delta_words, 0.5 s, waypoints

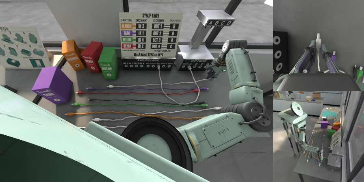R 541 503 442, 22 98 2, 9 0 -100, 15. Base. Head 24 57. Camera 557, 0 84 55, 100 0 0

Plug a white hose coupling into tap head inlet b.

R left 23 up 30 away 12 ccw 32 close 6 B500500500 E501499
